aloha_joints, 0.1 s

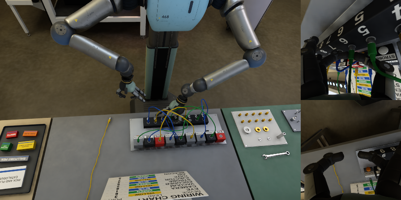R joints 68 61 -108 129 -64 -36 72, 324 -266 118, 9 -2 -100, 18 98 0, 28, tips 0 -24 129, 23 102 129, 0 22 131, -23 102 129. L joints 64 25 -113 98 -23 -35 6, 466 -24 54, 33 -39 -86, 71 70 -4, 7, tips 0 14 128, 23 -77 146, 0 -11 130, -23 -79 145. Torso joints 847. Base. Camera 974 -240 1049, -56 10 -83, 10 99 5
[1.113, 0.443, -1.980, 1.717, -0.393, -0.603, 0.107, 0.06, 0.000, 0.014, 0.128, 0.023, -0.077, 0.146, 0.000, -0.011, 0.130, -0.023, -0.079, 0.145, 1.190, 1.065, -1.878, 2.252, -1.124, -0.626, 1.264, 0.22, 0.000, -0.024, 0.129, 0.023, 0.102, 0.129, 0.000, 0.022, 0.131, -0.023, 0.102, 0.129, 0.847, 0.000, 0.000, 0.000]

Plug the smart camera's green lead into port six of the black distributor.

[1.104, 0.439, -1.987, 1.703, -0.382, -0.596, 0.100, 0.00, 0.000, -0.002, 0.118, 0.023, -0.078, 0.145, 0.000, 0.016, 0.111, -0.023, -0.079, 0.145, 1.192, 1.065, -1.876, 2.252, -1.127, -0.622, 1.265, 0.23, 0.000, -0.024, 0.129, 0.023, 0.103, 0.129, 0.000, 0.022, 0.131, -0.023, 0.102, 0.130, 0.846, 0.000, 0.000, 0.000]
